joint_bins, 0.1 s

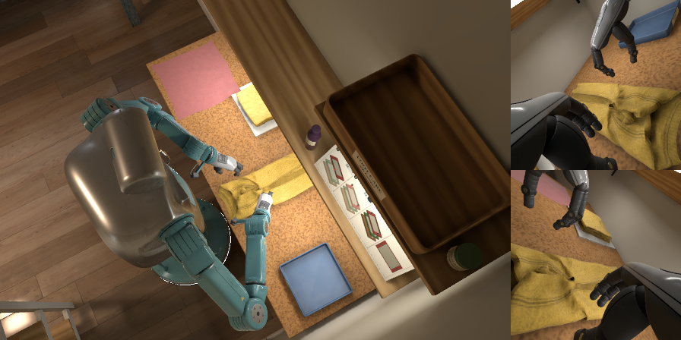R joints 4 62 -37 131 29 -47 25, 339 -218 90, 4 3 -100, 83 56 5, 47, tips 15 16 125, 21 78 125, 4 78 126. L joints 30 20 -69 124 11 -82 40, 308 -29 110, -3 -3 -100, -78 63 0, 44, tips 15 -18 125, 21 -77 126, 4 -76 125. Torso joints 384. Base. Camera 108 -497 1698, 17 25 -95, 81 -59 -1

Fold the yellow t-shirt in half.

121 127 127 133 119 126 132 126 128 127 128 128 128 128 128 128 128 127 129 125 126 129 133 124 121 128 129 128 128 127 128 128 127 128 128 128 128 128
